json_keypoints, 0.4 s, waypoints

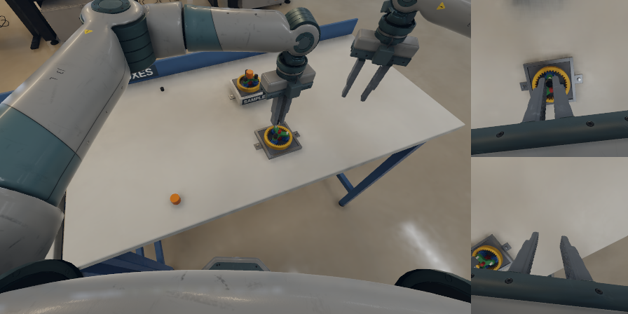R 628 -342 136, 0 0 -100, -31 -95 0, 43. L 576 -120 77, 0 0 -100, 37 -93 0, 13. Base. Camera 126 -2 564, 54 1 -84, 2 -100 0
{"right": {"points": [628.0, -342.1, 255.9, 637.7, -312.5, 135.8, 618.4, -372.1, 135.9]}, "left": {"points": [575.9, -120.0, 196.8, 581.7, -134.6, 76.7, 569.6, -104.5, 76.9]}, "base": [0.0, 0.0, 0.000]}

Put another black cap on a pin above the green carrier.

{"right": {"points": [628.1, -340.0, 256.8, 637.7, -310.3, 136.7, 618.5, -370.0, 136.8]}, "left": {"points": [575.2, -119.7, 195.8, 579.1, -129.0, 75.8, 571.6, -110.4, 75.8]}}
